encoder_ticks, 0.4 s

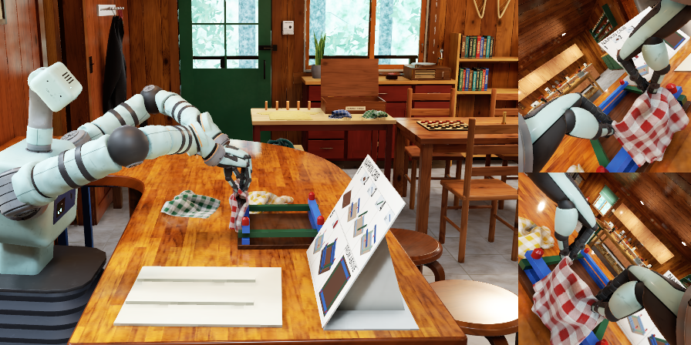R joints 118 41 -90 93 85 -67 93, 598 38 1142, 20 10 -98, 94 28 22, 0, tips 14 28 104, 18 38 104, 3 38 105. L joints 118 71 -101 108 84 -45 82, 595 135 1139, 17 -25 -95, -96 18 -22, 0, tips 11 -37 105, 19 -43 106, 3 -36 104. Torso joints 264. Base. Camera 695 -1695 1626, -3 97 -24, 100 3 0
3385,2511,1023,3105,3017,1291,3109,0,14,28,104,18,38,104,3,38,105,3388,2856,898,3282,3005,1536,2986,0,11,-37,105,19,-43,106,3,-36,104,264,0,0,2048

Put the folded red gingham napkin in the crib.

3347,2484,1021,3052,2944,1329,3093,0,16,56,91,15,21,95,4,29,99,3337,2826,910,3233,2914,1573,3003,0,17,-66,89,16,-22,95,4,-29,99,264,0,0,2048
